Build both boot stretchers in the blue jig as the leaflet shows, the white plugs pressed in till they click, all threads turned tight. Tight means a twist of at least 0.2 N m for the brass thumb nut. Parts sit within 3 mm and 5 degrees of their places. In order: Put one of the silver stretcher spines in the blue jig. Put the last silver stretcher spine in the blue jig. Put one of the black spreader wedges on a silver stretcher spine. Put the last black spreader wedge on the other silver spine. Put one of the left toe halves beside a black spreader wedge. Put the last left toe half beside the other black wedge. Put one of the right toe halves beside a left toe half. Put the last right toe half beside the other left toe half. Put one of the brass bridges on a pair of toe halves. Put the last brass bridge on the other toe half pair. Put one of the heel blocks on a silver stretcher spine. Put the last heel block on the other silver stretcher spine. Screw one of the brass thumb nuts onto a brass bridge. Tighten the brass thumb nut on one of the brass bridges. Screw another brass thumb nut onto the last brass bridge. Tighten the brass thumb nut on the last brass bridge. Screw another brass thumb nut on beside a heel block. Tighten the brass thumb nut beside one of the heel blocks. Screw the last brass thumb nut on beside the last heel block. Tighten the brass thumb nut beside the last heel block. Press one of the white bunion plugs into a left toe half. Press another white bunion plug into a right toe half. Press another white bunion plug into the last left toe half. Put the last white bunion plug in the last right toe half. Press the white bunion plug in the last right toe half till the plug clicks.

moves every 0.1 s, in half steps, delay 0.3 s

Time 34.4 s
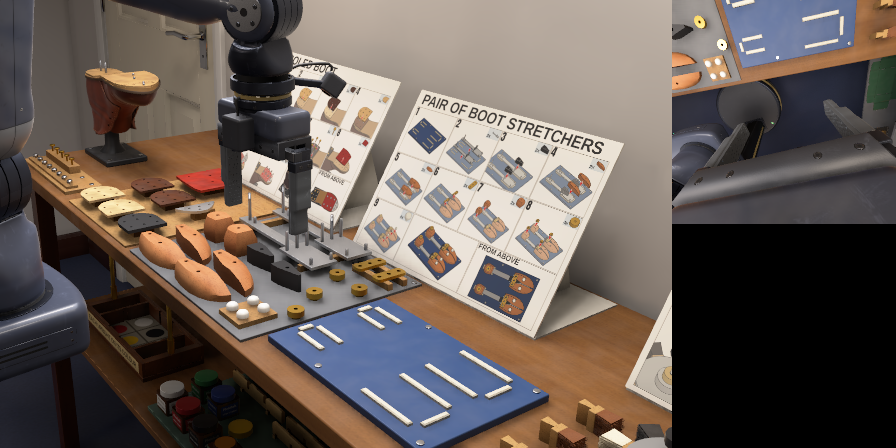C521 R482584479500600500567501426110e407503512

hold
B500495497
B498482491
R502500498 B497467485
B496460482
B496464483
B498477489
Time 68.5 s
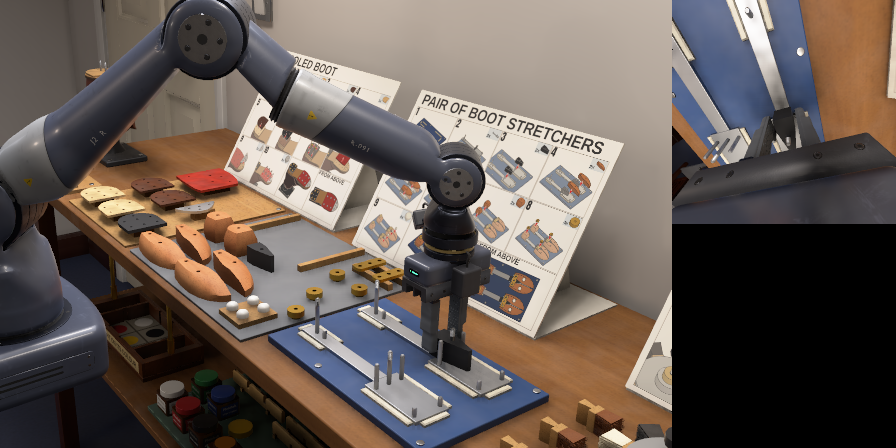C521 R537636498499600500581501558034e464535504

R498482500
R496466503
R490448512
R478442524500500500507
R457452548
R440470567
R430484581
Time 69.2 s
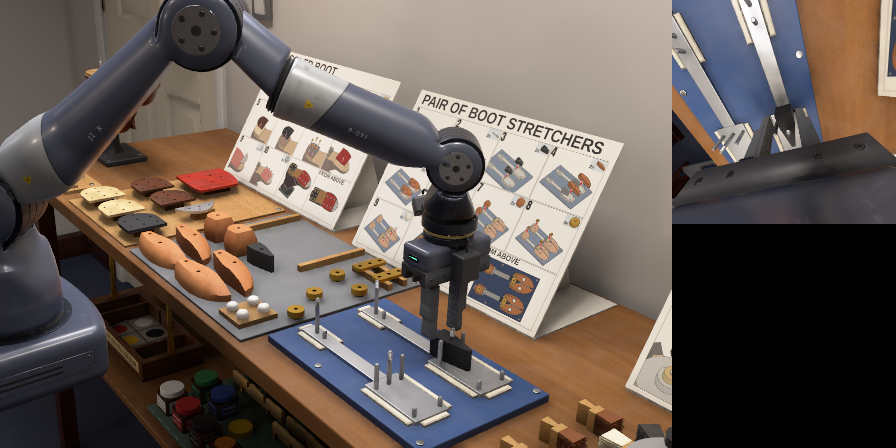C521 R535626501499600500581501558036e460529505

R428494581
R428500581502500500500
R430500581
R430500581
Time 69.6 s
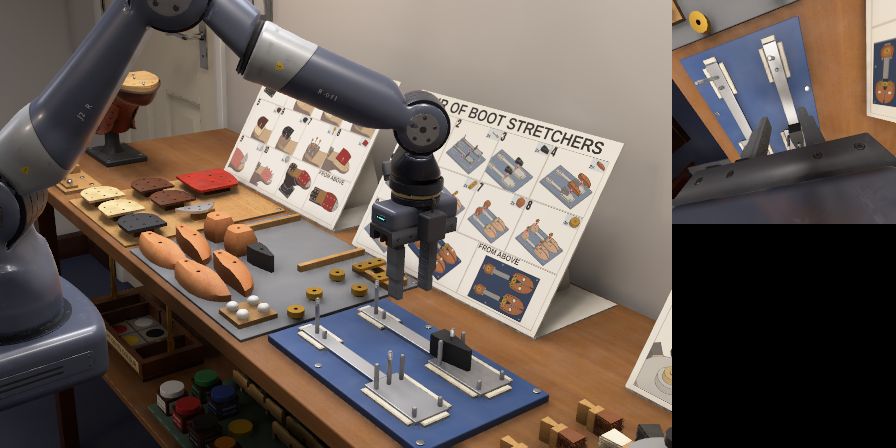C521 R523622514499600499581501558041e449519512

R430500581
R430500581
R432498578
R430500581
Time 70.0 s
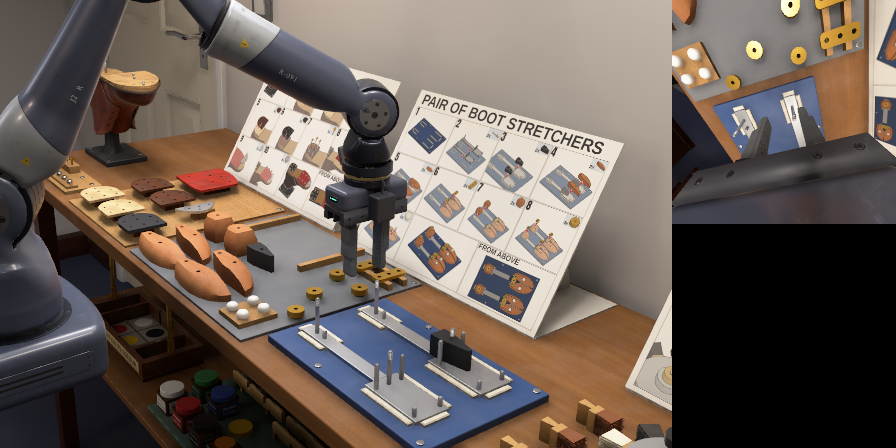C521 R507622534499600500581501558041e440513520

R430500579
R430500579
R432500578
R432502580
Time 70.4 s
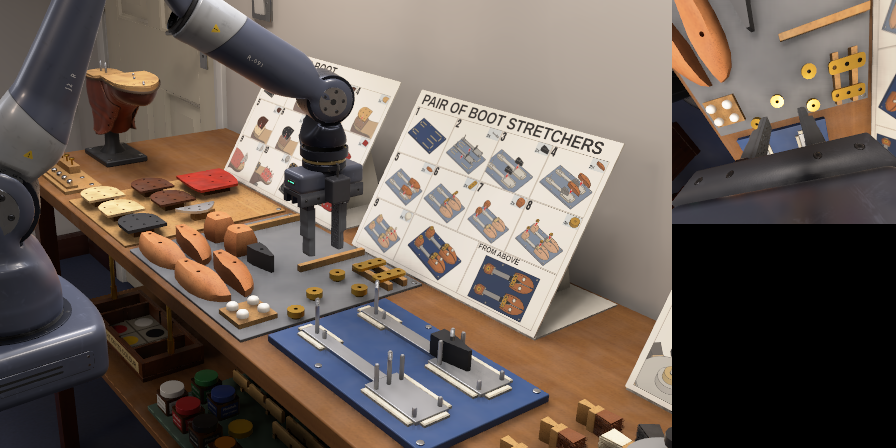C521 R492623552499600500581501558041e431510526

R432504578
R435518574
R444534564
R466538538
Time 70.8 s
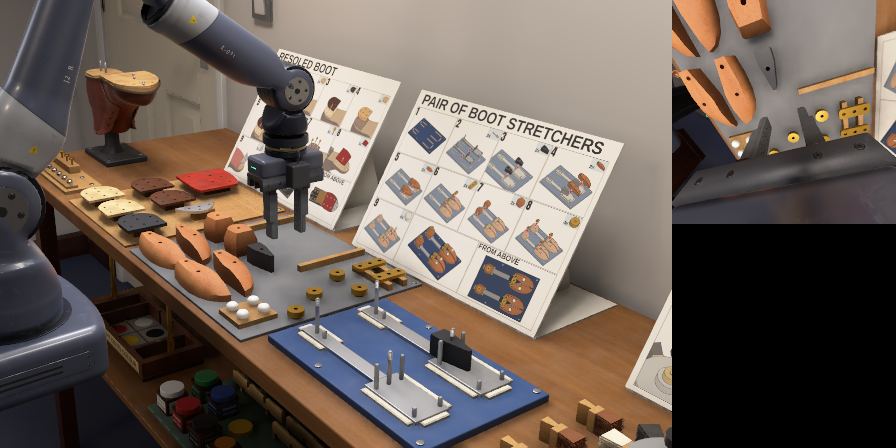C521 R479623567500600499581501558041e425508533

R486532514
R496520503
hold
hold
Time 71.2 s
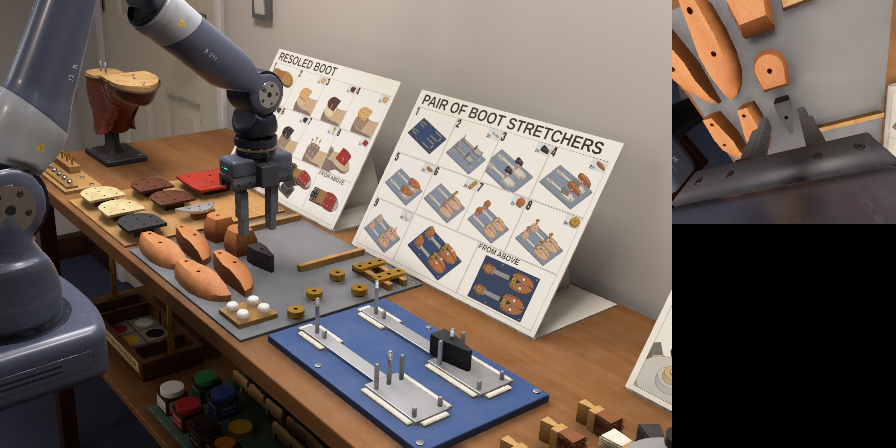C521 R469630578499600499581501558041e425510539

hold
hold
hold
R502498498
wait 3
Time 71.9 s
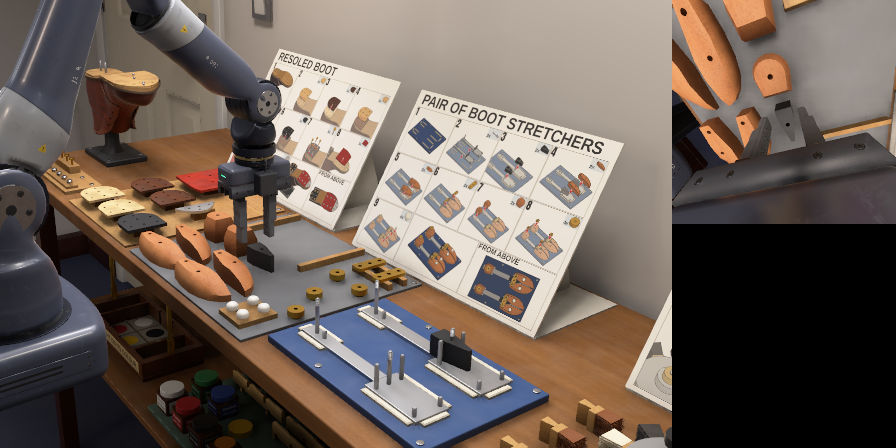C521 R469631579499600500581501558041e426511540

R500506498
R500514498
R500524498
R500528498
R500526498
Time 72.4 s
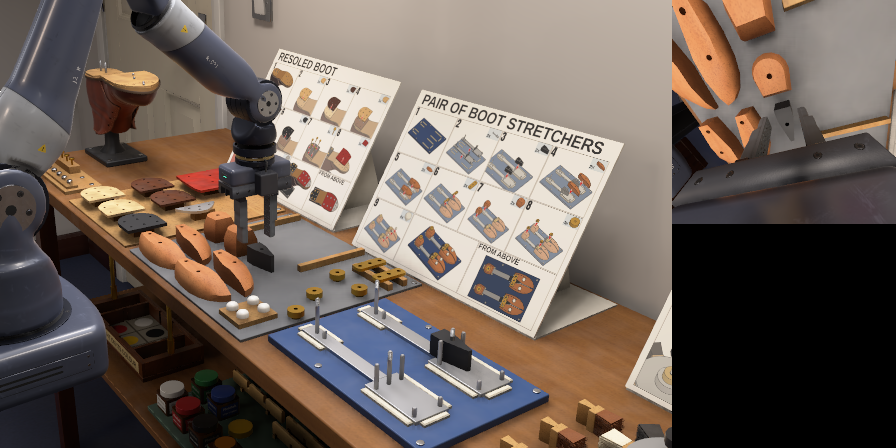C521 R469633579499600500581501558041e426511540

R500518498
hold
hold
R500500498500500500460
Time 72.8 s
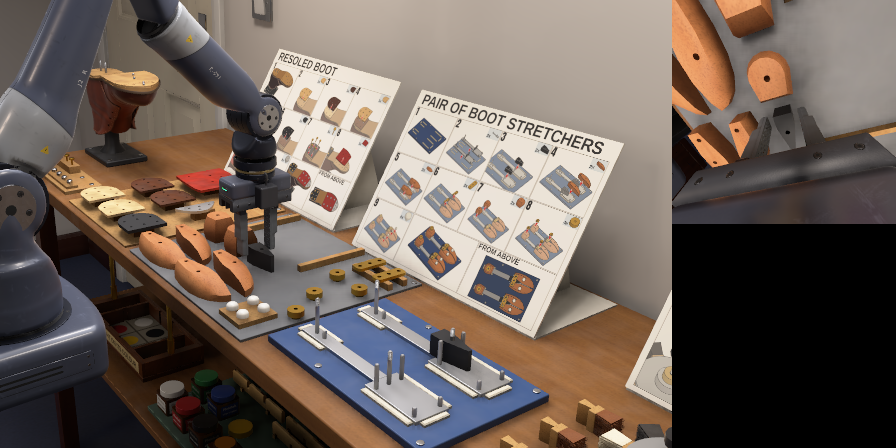C521 R469638578499600500581501558041e429514543

hold
hold
hold
hold
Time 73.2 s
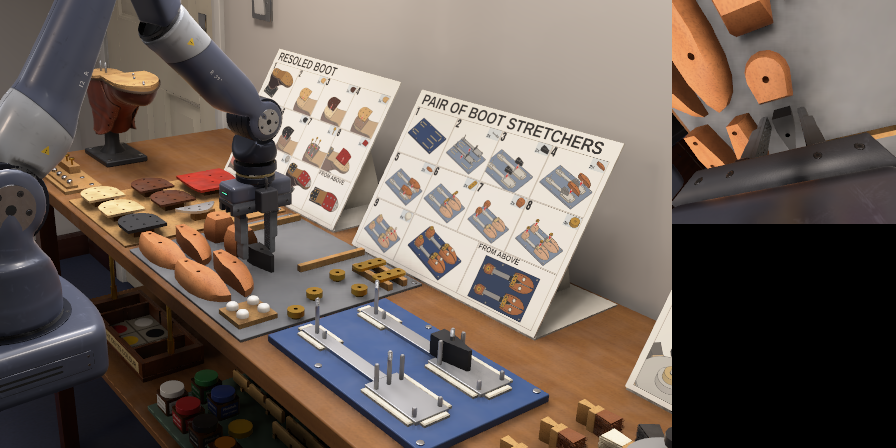C521 R469639578499600500581501558028e429514543

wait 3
R505490491
R513480478
R530478450
R547480427
